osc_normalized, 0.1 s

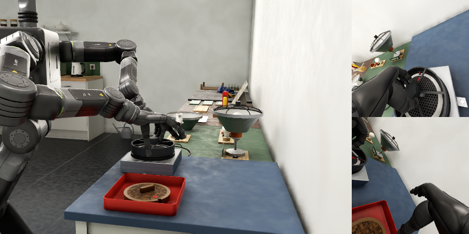R 446 -272 177, 42 -5 -91, 86 34 38, 96, tips 15 -12 123, 21 101 126, 4 106 126, -12 107 122, -28 104 102. L 440 30 119, 0 0 -100, -97 -25 0, 39, tips 15 -19 124, 22 -73 125, 4 -75 125, -13 -69 121, -28 -71 109. Base. Camera 316 -1291 461, 16 97 -19, 99 -16 2

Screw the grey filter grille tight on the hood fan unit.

[0.000, 0.000, 0.000, 0.000, 0.000, 0.000, -1.00, 0.000, 0.000, 0.000, 0.000, 0.000, 0.000, 0.000, 0.000, 0.000, 0.000, 0.000, 0.000, 0.000, 0.000, 0.000, 0.000, 0.000, 0.000, 0.000, 0.000, 0.319, -0.12, 0.000, 0.000, 0.000, -0.006, -0.005, 0.000, 0.000, 0.000, 0.000, 0.000, -0.008, 0.000, 0.006, -0.001, 0.000, 0.000, 0.000, 0.000]
